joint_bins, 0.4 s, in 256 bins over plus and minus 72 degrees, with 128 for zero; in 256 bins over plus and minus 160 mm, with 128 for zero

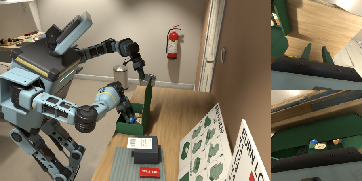R joints 101 10 -85 98 52 -93 87, 514 21 870, 39 -1 -92, 4 100 1, 49. L joints 125 59 -86 108 82 -84 48, 549 308 1018, 35 -2 -94, 2 100 -1, 36. Torso joints 402. Base. Camera 763 -1042 1605, -17 88 -45, 98 19 0

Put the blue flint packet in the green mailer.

128 128 128 129 128 127 129 148 128 128 128 129 128 128 128 84 128 128 128 128
